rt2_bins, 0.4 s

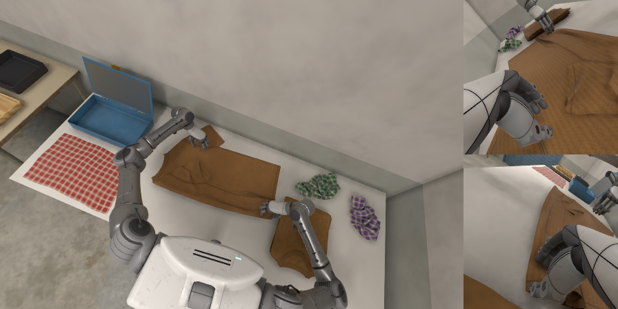R 463 -209 819, -9 3 -100, 0 100 4, 35, tips 14 25 134, 25 76 135, 7 76 135, -11 77 132. L 660 293 863, -8 -3 -100, 0 100 -3, 30, tips 15 -27 134, 25 -74 136, 7 -74 136, -11 -74 131. Base. Camera 83 22 1982, 48 6 -87, 36 -92 14

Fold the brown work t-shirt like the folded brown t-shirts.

0 128 128 128 128 128 128 211 129 141 126 127 122 127 128 124 127 128 124 128 128 128 128 128 128 128 182 128 128 128 128 128 128 128 128 128 128 128 128 128 128 128
